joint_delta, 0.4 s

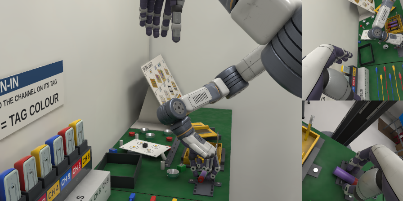R joints 44 18 -74 81 81 -98 -113, 372 -46 24, 0 0 -100, -99 12 0, 27, tips 15 25 125, 24 67 125, 7 68 126, -9 40 65, -22 40 59. L joints 76 68 -41 111 112 -91 -17, 440 270 479, 0 0 -100, -42 91 0, 96, tips 15 12 123, 21 -106 124, 4 -106 125, -13 -107 122, -28 -104 102. Torso joints 763. Base. Camera 307 1038 538, 20 -95 -25, -98 -22 2

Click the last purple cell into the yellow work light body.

R499500499498499502497488t500507500i500495500m500494500r500500500l500500500 B500500500
